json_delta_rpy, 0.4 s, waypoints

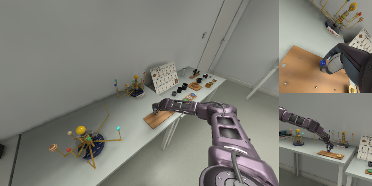R 544 -337 35, 0 0 -100, 100 -2 0, 10, tips 13 21 104, 13 52 105, 6 36 62, -8 34 55, -18 33 50. Base. Camera 130 -36 637, 72 -29 -63, -38 -93 0

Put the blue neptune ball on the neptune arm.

{"arm": {"position": {"x": 0.8, "y": 4.2, "z": 25.5}, "grip": 0.00, "thumb": {"thumb_x": 1.0, "thumb_y": 8.0, "thumb_z": -2.0}, "index": {"index_x": 0.9, "index_y": -6.8, "index_z": -2.2}, "middle": {"middle_x": 0.0, "middle_y": 0.0, "middle_z": -4.3}, "ring": {"ring_x": 0.0, "ring_y": 0.0, "ring_z": -3.0}, "little": {"little_x": 0.3, "little_y": 0.0, "little_z": -3.0}}, "base": {"forward": 0.0, "left": 0.4, "turn_left": 0.0}}
